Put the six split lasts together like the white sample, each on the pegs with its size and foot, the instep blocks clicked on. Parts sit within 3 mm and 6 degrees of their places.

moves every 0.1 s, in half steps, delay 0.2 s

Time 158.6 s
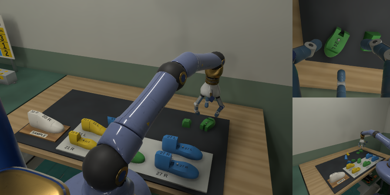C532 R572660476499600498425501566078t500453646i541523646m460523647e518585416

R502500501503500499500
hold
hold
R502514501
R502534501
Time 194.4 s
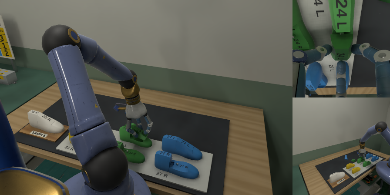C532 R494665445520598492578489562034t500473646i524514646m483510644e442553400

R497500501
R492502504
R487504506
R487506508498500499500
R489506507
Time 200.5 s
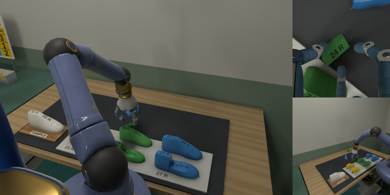C532 R480673476510598516600490500052t500466647i529517647m470518647e437565410

R500508500i496497500m504497500
Rt500503499i497498499m503498499
Rt500506497i494496497m507495497
Rm507495497
Rt500507498i494497498m508494497
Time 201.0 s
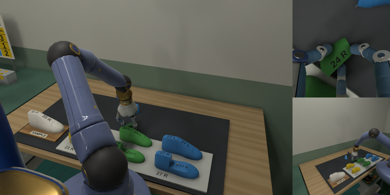C532 R481679476509598517600490500039t500472647i523513647m475515647e438567412

Rt500506499i498499500m506494498
R500498500t500505499m505494498
R500490500t500504499i502501501m504495499
R500476500t500503499
R500454500
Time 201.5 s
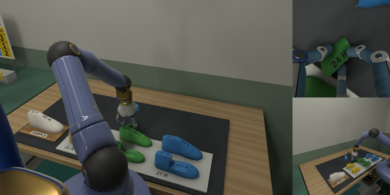C532 R481679476509598517600490500034t500473647i517510644m476516646e438567412

R502436501
R502428501m504495498
R500430500
R500446500t500504499m504494498
R500466500t500505499i499499500m505493498
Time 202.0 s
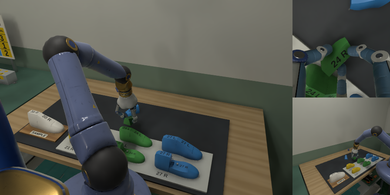C532 R481666476509598517600490500035t500473647i519511645m476516647e438561407

R500484500i500500499m504494498
Rt500504498i501500500m503495498
hold
hold
R501498484500512500500t500504499
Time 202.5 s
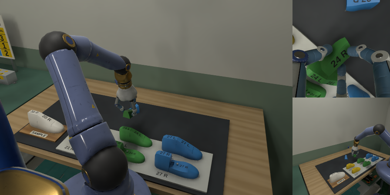C532 R481658476509598517600490500035t500473647i518511644m476515647e438558403

R503496465499528502500e478498484
R505496436497552501500
R507500412497572501500
R509502393497586501500
R512500386497592503500t500505499i499500500m505494498
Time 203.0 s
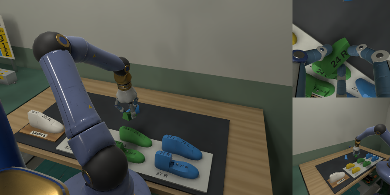C532 R481658469512598515598491480036t500473647i519511645m475515646e434557400

R512500386497594503500i498499500m506493498e449512459
R512500386497592503500t500506498i497499499m507493497e449520463
R510500391496588501500t500507498i497498499m508492497e455520470
R508502403497580501500m507492497e465518478
R506514432497556501500
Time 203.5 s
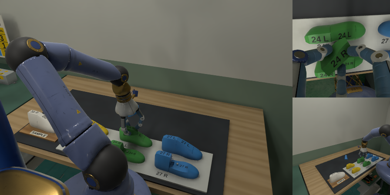C532 R484658439516599503553494416034t500473647i518510645m476515646e422558388

R505526460497532501500
R504534482496516501500t500505498i502501501m505493498
R500534494498506499500t500504498i503502501m503494498
R501522498
Rt500504499
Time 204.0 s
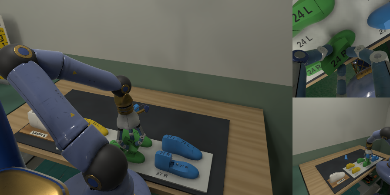C532 R485662423514599495511493401033t500473647i516509644m476515647e417561387

hold
hold
R496502501498498499500
R490504503499496497500
R487506502498494495500
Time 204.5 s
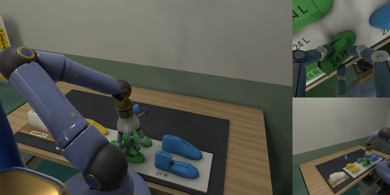C532 R485665423514599494511493401035t500473647i519511645m475514646e417562388

R487506502498494495500
R491506501498496495500
R496506501499498497500
R498508499
R500512500
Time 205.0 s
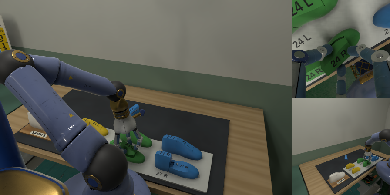C532 R483667424518598493515490402035t500473647i519511645m475514646e414565387

R500514500
R500514500
R500514500
R500512500
R500506500
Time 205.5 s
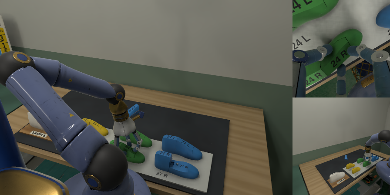C532 R482670424519598493515490402035t500473647i519511645m475514646e414566388

R501498498t500504499i499500500m505494499
R501492498t500505498m505493498
R501488498t500506498i498499499m507493498
R500484500i498499499m507493497
R500484500i499499500m506493498
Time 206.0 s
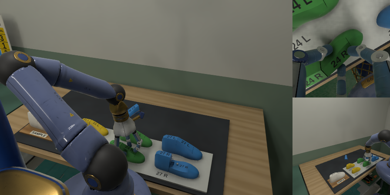C532 R483670424518598493515490402035t500473647i518511645m475515647e414566388

Rt500504499i502501501m504495499
hold
R500498500m504495498
hold
hold
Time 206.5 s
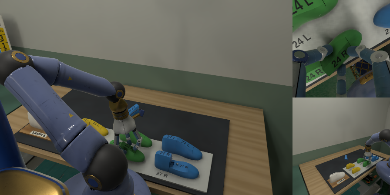C532 R483667424519598493515490402035t500474647i518511645m475515647e414565387

R499506502496498499500i499500499m505494497
R499512504495498496500t500505498i498499499m506493497
R499514504495498496500t500506498i497498499m507493497
R499512502497498497500t500505499m506494498
R499506502498500499500t500501499i501500500m502498499
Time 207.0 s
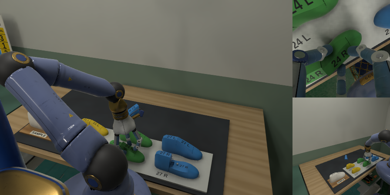C532 R483669424520598491516488402035t500474647i518511645m475515647e413567388

Rt500499500i502502500m499500500
Rt500498500i503502501
R500502500t500497501i503502501m498500500
Rt500496501i504502501m498500500
Rt500493500i507504501m494502500
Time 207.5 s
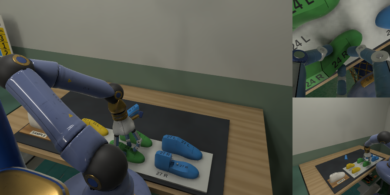C532 R482670424521597489516486402036t500473646i518511644m474517647e412568389

Ri508504501m494502500
Ri507504501
Rt500499500m500499500
R500496500m502498500
R500484500
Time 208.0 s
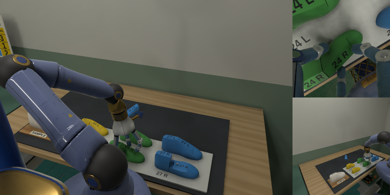C532 R482670424521597489516486402051t500466647i526515646m468519647e412568389

R501468503500498500500
R499450515500490500500m501500500
R499440534501476503500t500498500i503502501m498501500
R499454565504456506500t500497500i504502501m497502500
R497478594505436510500i504502500e545470524
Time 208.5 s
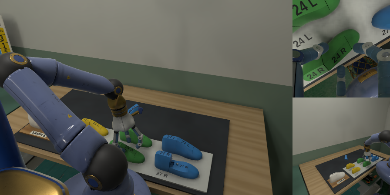C532 R482664426521597490519486403051t500466647i528517646m470517647e413566386

R497492613506424513500
R498498618506420515500
R499498620506418515500
R498498624503418516500
R496498623501418515500e573516576
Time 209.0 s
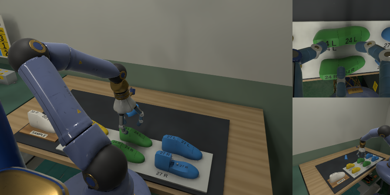C532 R481658450514599503569493428058t500463647i533519647m467519647e425558393

R498498624499418516500e572534580
R498500624497416516500e576550585
R498500624497418516500e580568587
R496504615495424513500
R497508607494430511500
